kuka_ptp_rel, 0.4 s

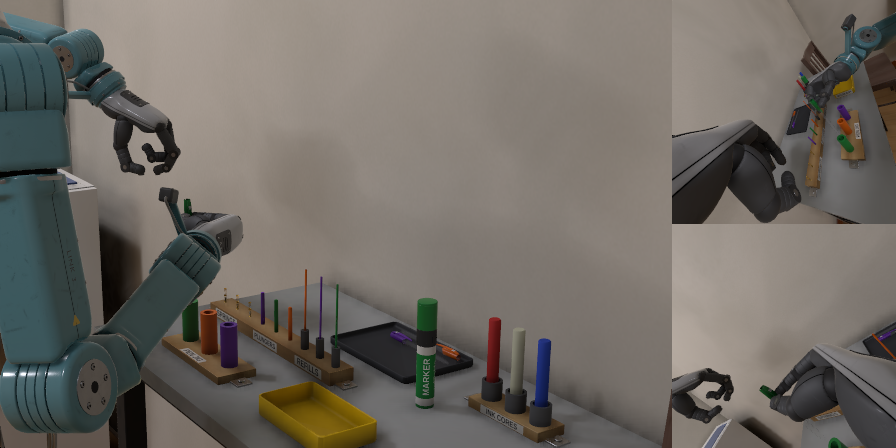R joints 4 14 -33 116 53 -24 52, 402 57 979, 0 100 -1, 100 -1 -6, 0, tips 15 39 124, 16 55 126, 7 44 65. L joints 116 75 -119 131 80 -37 12, 413 217 1009, 7 -8 -99, -67 74 -10, 5, tips 18 -32 106, 18 -61 108, 6 -44 75. Torso joints 323. Base. Camera -284 -1341 1384, 54 80 -26, 83 -55 1

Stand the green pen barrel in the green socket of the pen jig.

R: PTP_REL {A1 0.93, A2 1.96, A3 -2.35, A4 -2.31, A5 3.72, A6 4.43, A7 -2.70}
R: GRIP(0.5)
L: PTP_REL {A1 -0.01, A2 -0.07, A3 0.01, A4 -0.03, A5 -0.02, A6 0.00, A7 0.06}
L: GRIP(5.5)
